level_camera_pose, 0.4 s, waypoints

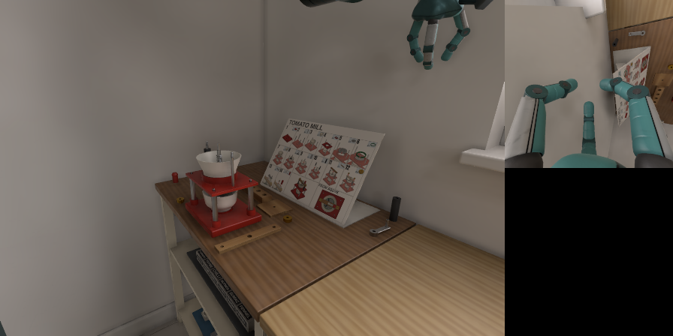R 433 -45 682, 27 91 32, -96 21 20, 41, tips 0 -29 153, 25 14 153, -25 14 152. Base. Camera 420, 0 32 95, 100 1 0
R608489421527591532404521520041t500500500i500500500m500500500 B500500500

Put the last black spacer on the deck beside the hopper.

R608513421527591532404521520041
